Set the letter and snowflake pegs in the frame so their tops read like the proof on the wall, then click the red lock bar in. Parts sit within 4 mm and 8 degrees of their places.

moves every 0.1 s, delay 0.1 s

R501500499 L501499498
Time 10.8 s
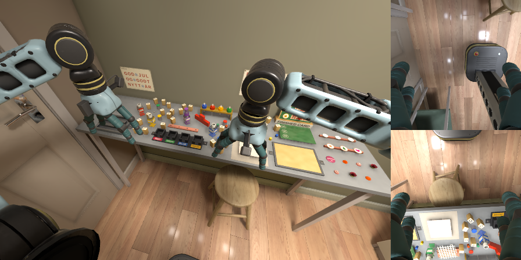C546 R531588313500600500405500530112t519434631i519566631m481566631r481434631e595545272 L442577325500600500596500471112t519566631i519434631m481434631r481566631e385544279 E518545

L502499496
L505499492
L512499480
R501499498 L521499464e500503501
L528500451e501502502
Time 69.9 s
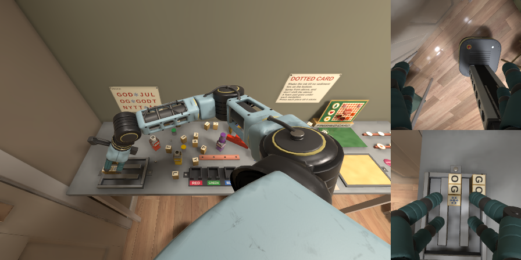C551 R429625315451587497493500600032t519476631i519524631m481524631r481476631e526575339 L415575223500600500569500572112t519566631i519434631m481434631r481566631e403540150 E454550

R588485511500486499500
R590494511500485498500
R590499511500485498500
R590500510500485498500
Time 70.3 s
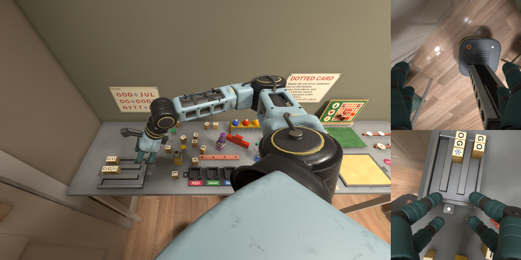C551 R455620319452587490478499598032t519476631i519524631m481524631r481476631e553568340 L415575223500600500569500572112t519566631i519434631m481434631r481566631e402540150 E454550

R590500510500486498500
R590500508500486498500
R590500505500486498500e566455446
R590500498500486498500e558457438
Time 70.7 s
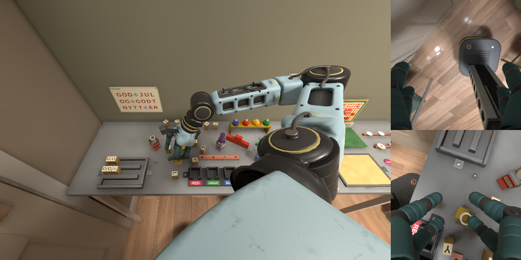C551 R483620322455588483463499593032t519476631i519524631m481524631r481476631e579555330 L414575223500600500569500572112t519566631i519434631m481434631r481566631e402540150 E454550

R590499492500486498500
R589499486500485498500
R589499482500485498500
R589499481500485499500
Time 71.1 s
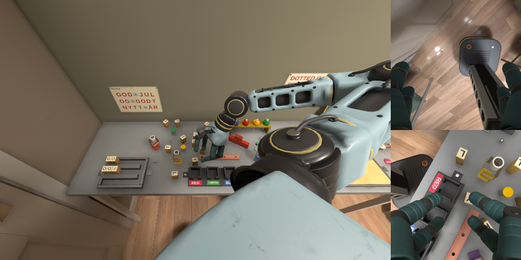C551 R511620321460589478450499586032t519476631i519524631m481524631r481476631e597541310 L414575223500600500569500572112t519566631i519434631m481434631r481566631e402540150 E454550

R589499480499486499500e516474423
R589500480499486499500e508479428
R589501480500486498500e501481436
R588509480500485498500e493474458
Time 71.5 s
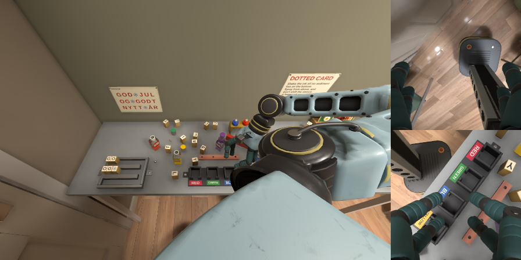C551 R539620315464589472437499578032t519476631i519524631m481524631r481476631e603532285 L414575223500600500569500572112t519566631i519434631m481434631r481566631e402540151 E454550

R585520481500486498500e490472482
R572527484500488498500e489474506
R553527488500491498500e491481518
R534521493e494488519
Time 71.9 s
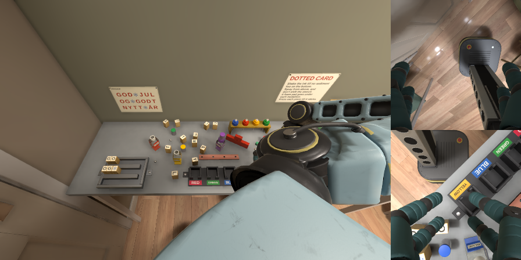C551 R564626310469589468427499568032t519476631i519524631m481524631r481476631e601525275 L414575223500600500569500572112t519566631i519434631m481434631r481566631e402540151 E454550

Re496494514
hold
hold
hold
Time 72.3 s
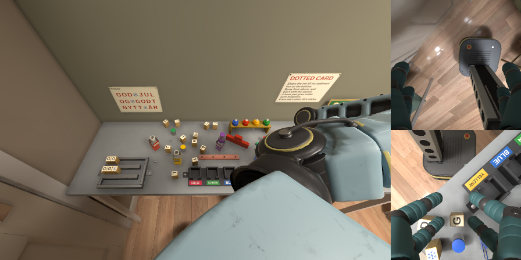C551 R570630308471590467425500566032t519476631i519524631m481524631r481476631e600522280 L414575223500600500569500572112t519566631i519434631m481434631r481566631e402540150 E454550

R500500499
Ri500499500m500499500
R500503499t500503500i500494499m500494499r500505499
R500506500t500502500i500498500m500498500r500502500
R500513500500499500500t500503500i500495499m500495499r500505499
R500518500t500500501i500501500m500501500r500499500
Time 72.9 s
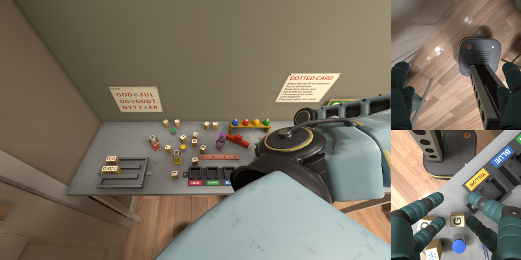C551 R570631308471590467425500566027t519478631i519521631m481521631r481479631e600522281 L414575223500600500569500572112t519566631i519434631m481434631r481566631e402540151 E454550

R500518500
R500514500t500499500
R500508500r500499501
hold
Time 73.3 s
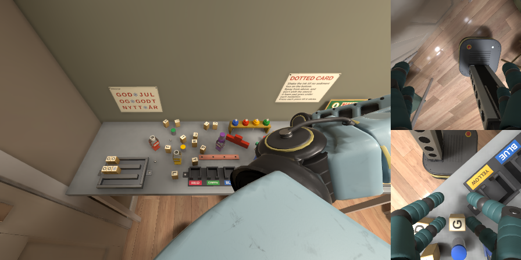C551 R570636308471590467424500565027t519478632i519521631m481521631r481478630e601525284 L414575223500600500569500572112t519566631i519434631m481434631r481566631e401540150 E454550

hold
R500500499
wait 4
R499500499
hold
hold
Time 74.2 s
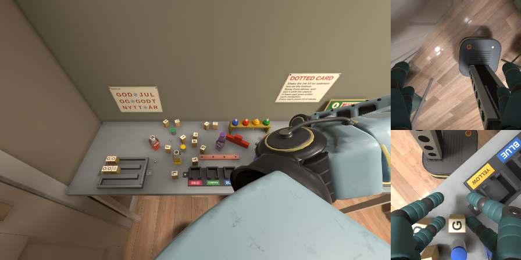C551 R570637308472590467424500565028t519478631i519522631m481522631r481478631e601525285 L414575223500600500569500572112t519566631i519434631m481434631r481566631e402540151 E454550

hold
Rt500505500i500496500m500496500r500506500
hold
Rt500505500i500496500
Rt500501499i500497499r500504498
